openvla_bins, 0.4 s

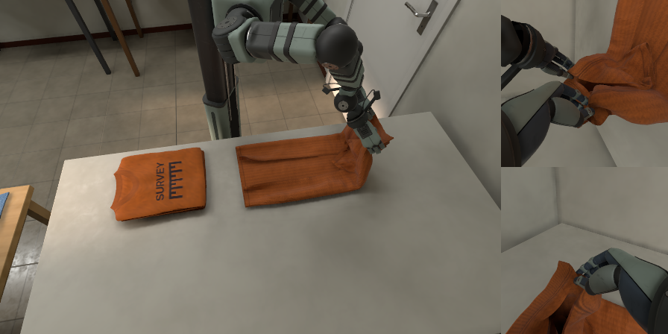R 434 -75 911, 64 31 70, 16 84 -52, 1, tips 13 34 103, 17 48 105, 2 47 105, -11 44 103. L 415 -185 982, 60 34 73, -16 -83 53, 0, tips 15 -37 102, 18 -50 106, 1 -47 104, -11 -42 102. Base. Camera 1701, -2 -54 -84

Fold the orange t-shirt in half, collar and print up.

151 127 128 128 128 128 0 128 128 128 128 128 128 128 128 128 128 128 128 152 127 128 128 128 128 0 128 128 128 128 128 128 128 128 128 128 128 128 107 116 129
